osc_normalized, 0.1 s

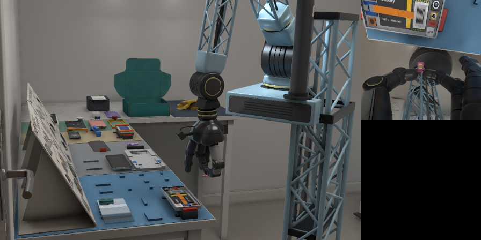R 130 417 875, -6 -5 -100, 81 -59 -2, 9, tips 0 -19 158, 30 95 176, 0 14 161, -30 94 176. Base. Camera -505 1652 1336, 51 -84 -21, -85 -52 3

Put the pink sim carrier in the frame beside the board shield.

[0.042, 0.027, -0.066, -0.001, 0.006, -0.041, 1.00, 0.000, 0.000, 0.000, 0.000, 0.000, 0.000, 0.000, 0.000, 0.000, 0.000, 0.000, 0.000, 0.000, 0.000, 0.000]
